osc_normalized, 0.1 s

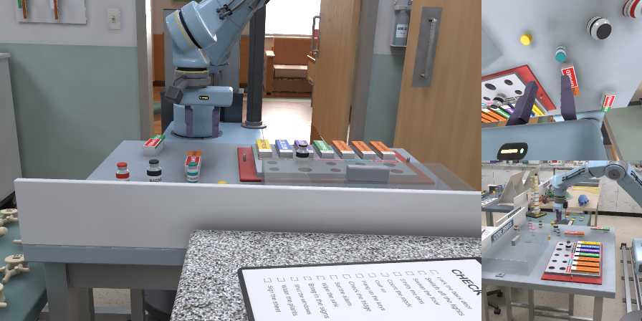R 605 46 970, 0 1 -100, -3 -100 -1, 39. Base. Camera 1495 142 1189, -95 0 -30, -1 100 3

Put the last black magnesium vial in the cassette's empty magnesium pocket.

[0.048, -0.125, -0.017, 0.003, 0.003, -0.007, -0.09, 0.000, 0.000, 0.000]
